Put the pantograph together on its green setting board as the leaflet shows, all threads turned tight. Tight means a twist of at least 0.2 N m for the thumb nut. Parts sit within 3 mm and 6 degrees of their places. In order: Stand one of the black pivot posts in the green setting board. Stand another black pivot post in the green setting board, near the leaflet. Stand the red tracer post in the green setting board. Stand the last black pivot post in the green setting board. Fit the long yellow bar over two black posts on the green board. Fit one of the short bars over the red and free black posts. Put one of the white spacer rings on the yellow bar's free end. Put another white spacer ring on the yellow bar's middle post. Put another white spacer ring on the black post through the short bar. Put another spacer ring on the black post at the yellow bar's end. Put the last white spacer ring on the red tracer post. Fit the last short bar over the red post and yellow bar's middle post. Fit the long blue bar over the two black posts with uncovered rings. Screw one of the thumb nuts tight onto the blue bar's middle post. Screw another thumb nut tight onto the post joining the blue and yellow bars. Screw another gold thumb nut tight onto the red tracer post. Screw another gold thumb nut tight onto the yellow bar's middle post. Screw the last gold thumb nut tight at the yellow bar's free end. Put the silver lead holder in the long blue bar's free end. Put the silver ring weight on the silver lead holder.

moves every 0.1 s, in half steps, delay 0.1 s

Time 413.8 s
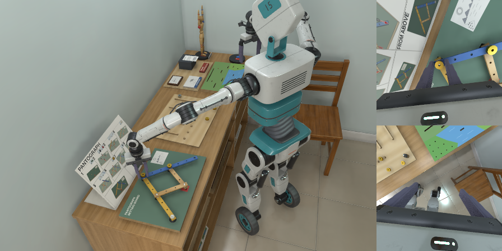C541 R576757693500600500585500553128e650703703 L412824521500600500595500532034e479722522

L500500500500398500500
L500500500501398502500
L500500500498398501500e502500495
L500498500500398500500
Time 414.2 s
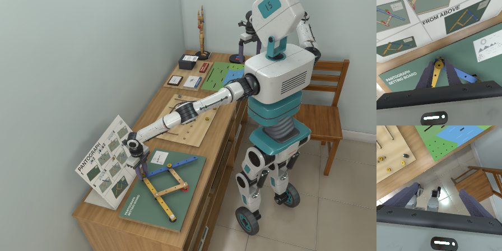C541 R576757693500600500585500553128e650703703 L412824521499600500545500589034e479721522

L500500500500398500500
L499500498500402500486
L500500500500422500500
L500500500500444500500
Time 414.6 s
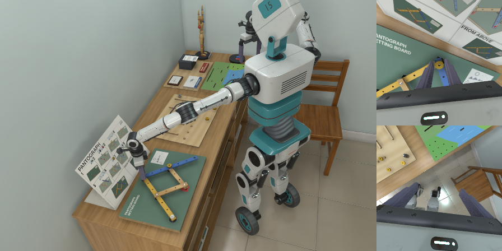C541 R577757693500600500585500553128e650702703 L412824521500600500470500595034e479721522

L501500502500470500500
L500500500500490500500
hold
hold
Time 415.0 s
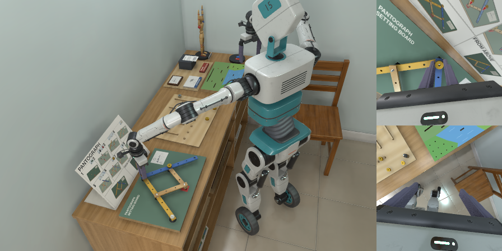C541 R577757693500600500585500553128e650702703 L412824521500600500445500584025e479721522

L500500500500500500492
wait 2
L500500500500526500500
L500500500500552500500
L500500500500560500500
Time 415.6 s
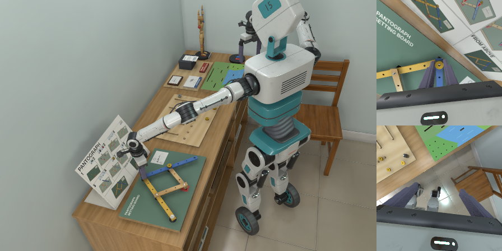C541 R577757693500600500585500553128e650702703 L412824521500600500457500590025e479721522

L500500500500562500500
L500500500500566500500
L500500500500570500500
L500500500500572500500
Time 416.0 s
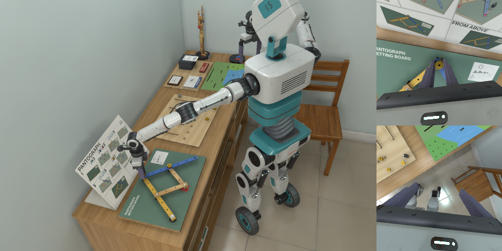C541 R577757693500600500585500553128e650702703 L412824521500600500505500600025e479721522

L500500500500572500500
L500500500500572500500
L500500500500570500500
L500500500500552500500
